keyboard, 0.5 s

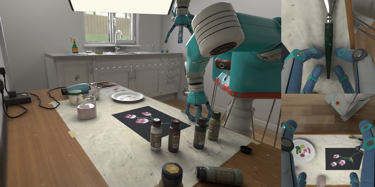R 206 -15 952, 0 100 0, -16 0 -99, 126, tips 0 -73 123, 72 0 123, 0 72 123, -72 0 123. L 251 302 667, 18 98 -7, 43 -2 90, 35, tips 0 24 124, 21 0 121, 0 -24 123, -24 0 123. Camera 316, 1 28 96, 100 -2 0

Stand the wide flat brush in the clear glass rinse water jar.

L> f2 x12 thumb 0 -7 0 index -9 0 -2 middle 0 5 0 ring 5 0 0
